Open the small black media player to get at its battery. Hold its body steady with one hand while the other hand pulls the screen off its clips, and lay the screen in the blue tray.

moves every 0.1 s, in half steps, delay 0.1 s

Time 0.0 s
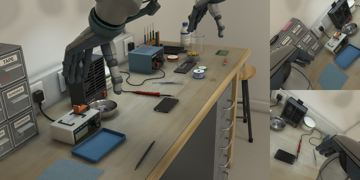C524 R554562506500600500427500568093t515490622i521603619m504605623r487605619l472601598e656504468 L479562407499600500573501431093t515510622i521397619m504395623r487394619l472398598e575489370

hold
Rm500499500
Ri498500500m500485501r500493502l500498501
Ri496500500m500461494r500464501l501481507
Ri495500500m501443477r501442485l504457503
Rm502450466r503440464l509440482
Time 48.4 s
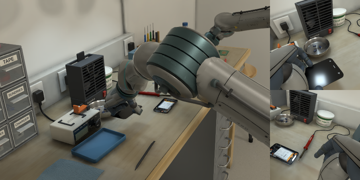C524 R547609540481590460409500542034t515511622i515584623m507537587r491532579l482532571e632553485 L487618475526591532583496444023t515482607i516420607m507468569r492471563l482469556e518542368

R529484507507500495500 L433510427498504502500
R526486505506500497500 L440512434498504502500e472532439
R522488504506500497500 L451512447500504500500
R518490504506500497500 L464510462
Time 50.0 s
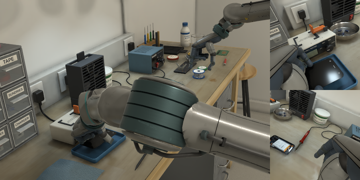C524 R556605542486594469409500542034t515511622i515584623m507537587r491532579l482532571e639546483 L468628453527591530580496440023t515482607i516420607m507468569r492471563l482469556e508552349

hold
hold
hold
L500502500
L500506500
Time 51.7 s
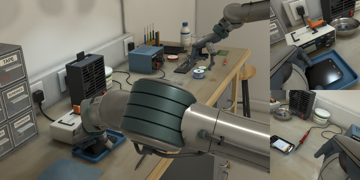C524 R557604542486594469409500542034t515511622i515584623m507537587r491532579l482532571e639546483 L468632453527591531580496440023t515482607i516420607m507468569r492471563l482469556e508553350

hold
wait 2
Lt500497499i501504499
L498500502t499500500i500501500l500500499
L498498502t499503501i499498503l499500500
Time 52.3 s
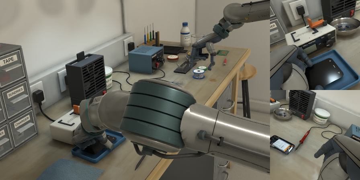C524 R557604542486594469409500542034t515511622i515584623m507537587r491532579l482532571e639546483 L468632453527591530580496440023t516482607i516420607m507468569r492471563l482469556e507554351

L500496502t499505503i499496506l500500501
L500494500t499504502i499497503l501500501
L500494500l501500500
L500492500t499502501i500501499m500500503r500500502l501500502
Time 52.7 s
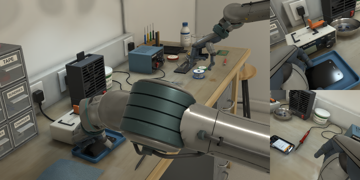C524 R557604542486594469409500542034t515511622i515584623m507537587r491532579l482532571e639546483 L468631453527591530580496440029t515486609i515416612m507468569r492471563l482470556e507554351

L500492500t500502501m500498509r500500507l501500505
L500492500t500501501m500497513r500500506l500499509
L500488500m500498511r500500507l500499506
L500480500m500498508r500498508l500499508
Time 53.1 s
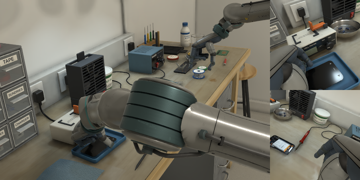C524 R557604542486594469409500542034t515511622i515584623m507537587r491532579l482532571e639546483 L468629453527591531580497440031t515488610i515417611m507466578r492471569l482470561e508553350

L500472500
L500460500m500498503l500499505
L500456500r499499502
L500472500l500499502
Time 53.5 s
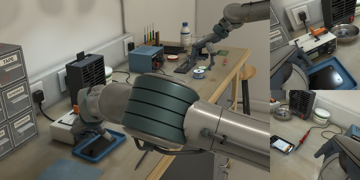C524 R556604542486594469409500542034t515511622i515584623m507537587r491532579l482532571e639546483 L468623453527591531580497440032t515488610i515417611m507464586r492469577l482469569e508551349

L500490500
hold
hold
L512468485t500503504i500496506
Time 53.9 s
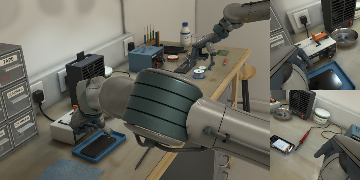C524 R556604542486594469409500542034t515511622i515584623m507537587r491532579l482532571e639546483 L468619453527591531580497440032t515488610i515417611m507463587r491468578l481468570e509549348

L527436471t500505507i500495507e513466453
L543430454e519460436
L552450447e523466432
L545470454500500500500e520476442
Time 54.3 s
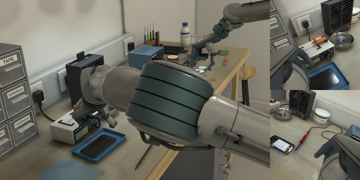C524 R557604542486594469409500542034t515511622i515584623m507537587r491532579l482532571e639546483 L473609447527591531580497440039t515492616i515412617m507463587r491468578l481468570e511543340

L534484465e514486457
L518494482
hold
hold
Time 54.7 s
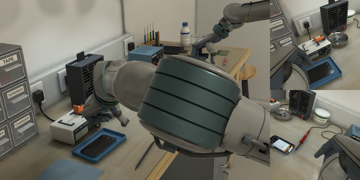C524 R557604542486594469409500542034t515511622i515584623m507537587r491532579l482532571e639546483 L481605440526591531580497440040t515493617i515412618m507463587r491468578l481468570e515539330

hold
hold
hold
hold
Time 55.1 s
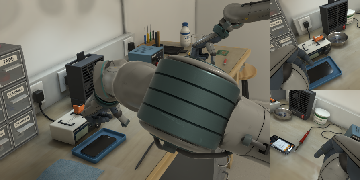C524 R557604542486594469409500542034t515511622i515584623m507537587r491532579l482532571e639546483 L481605440527591531580497440040t515493617i515412618m507463587r491468578l481468570e515539330

hold
hold
hold
hold
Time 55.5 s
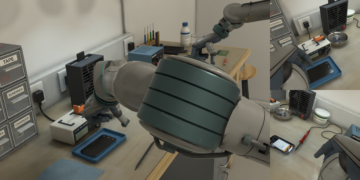C524 R557604542486594469409500542034t515511622i515584623m507537587r491532579l482532571e639546483 L481605440527591531580497440040t515493617i515412618m507463587r491468578l481468570e515539330

hold
hold
hold
hold
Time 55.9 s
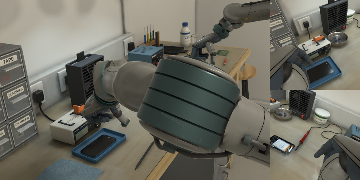C524 R557604542486594469409500542034t515511622i515584623m507537587r491532579l482532571e639546483 L481605440527591531580497440040t515493617i515412618m507463587r491468578l481468570e515539330

done
